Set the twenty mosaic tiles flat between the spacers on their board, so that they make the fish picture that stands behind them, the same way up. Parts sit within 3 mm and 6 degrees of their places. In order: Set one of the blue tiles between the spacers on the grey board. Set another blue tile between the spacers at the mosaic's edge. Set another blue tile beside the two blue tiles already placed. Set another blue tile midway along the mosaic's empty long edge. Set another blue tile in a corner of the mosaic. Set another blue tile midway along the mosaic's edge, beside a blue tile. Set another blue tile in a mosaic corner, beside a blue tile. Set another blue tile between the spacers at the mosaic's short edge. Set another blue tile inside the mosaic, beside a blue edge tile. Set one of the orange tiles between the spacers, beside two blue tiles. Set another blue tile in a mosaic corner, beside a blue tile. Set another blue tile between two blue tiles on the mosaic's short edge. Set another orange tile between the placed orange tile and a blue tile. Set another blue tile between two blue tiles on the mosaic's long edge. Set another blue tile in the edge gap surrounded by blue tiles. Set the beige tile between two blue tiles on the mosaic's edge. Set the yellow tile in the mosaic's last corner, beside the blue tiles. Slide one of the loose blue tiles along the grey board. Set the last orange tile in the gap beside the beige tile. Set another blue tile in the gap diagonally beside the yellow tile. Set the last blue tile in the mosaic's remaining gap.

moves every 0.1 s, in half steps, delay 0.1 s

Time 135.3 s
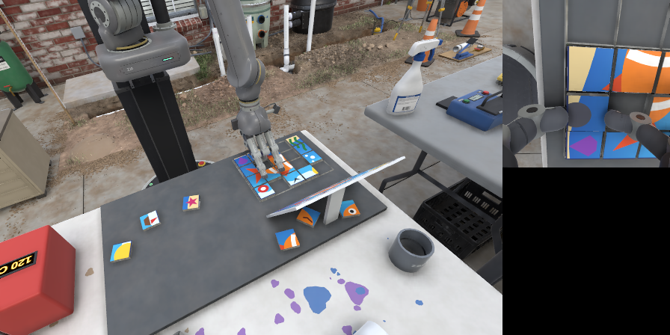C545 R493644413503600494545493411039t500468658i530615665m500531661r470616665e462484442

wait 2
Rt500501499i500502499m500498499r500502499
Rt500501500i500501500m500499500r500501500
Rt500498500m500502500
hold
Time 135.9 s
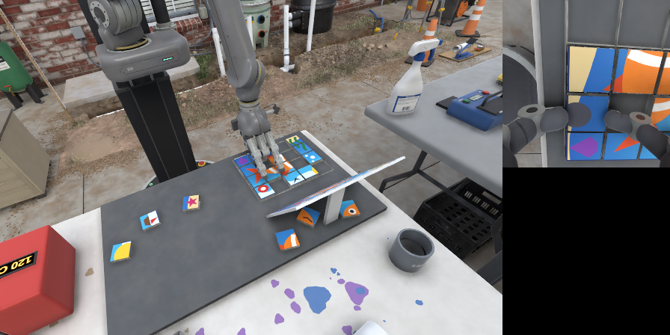C545 R493644413503600494545493411039t500468658i530616664m500531661r470617664e462484442

hold
Ri500505496r500505496
Ri500507495r500507495
hold
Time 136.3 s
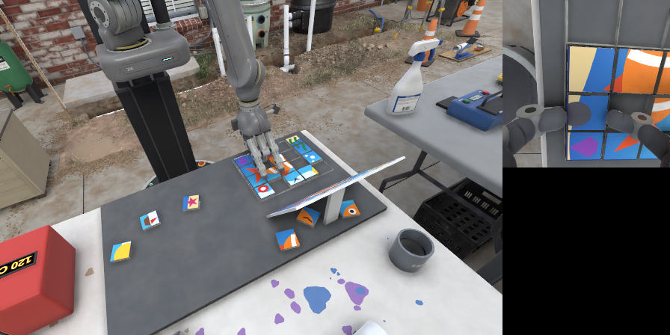C545 R493644413503600494545493411043t500466658i530616665m500532661r470616664e462484442

Ri500505495r500505495
Ri500504496r500504496
Ri500505496r500505496
R500492500t500496501i500503497m500503501r500503497
R500478500i500505496r500505496
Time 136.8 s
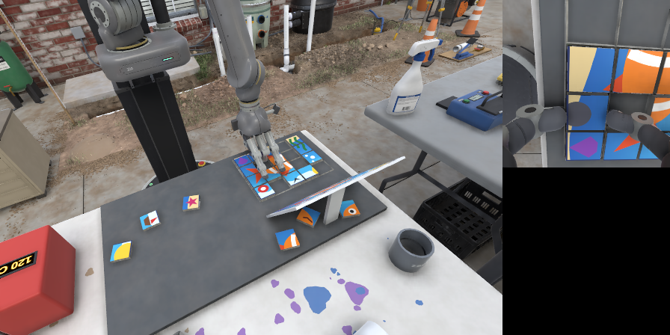C545 R493644413503600494545493411043t500466658i530622660m500532661r470622659e462484442

R491470494i500502498r500502498
R480474483
R462478468
R442480451
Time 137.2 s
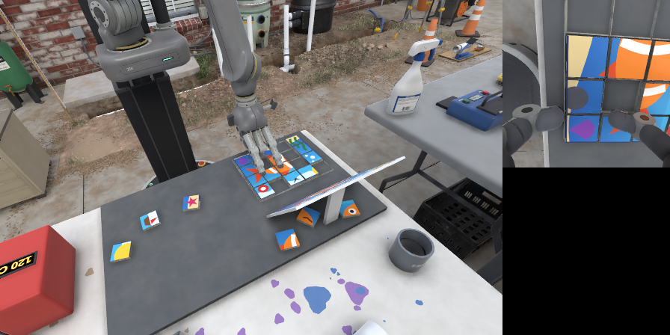C545 R490638411503600494545493411049t500463659i530624657m500535662r470624657e458480442

R423482436502500500500
R413484427
R406488422502498500500
R404490421
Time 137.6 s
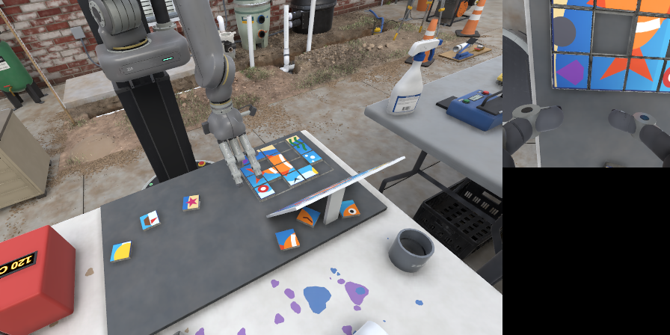C545 R473634396503600495546494411049t500463659i530624657m500535662r470624657e447475432

R404494421
R404498421
R404500421501500502500
R404502421
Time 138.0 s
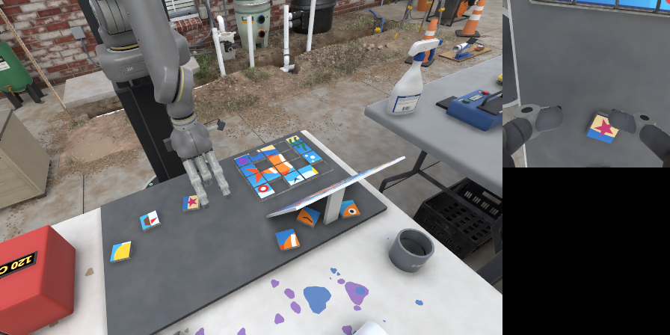C545 R451633378503600495546495412049t500463659i530624657m500535662r470624657e430474419

R404506419
R404512421500498500500
R412514429
R426516439
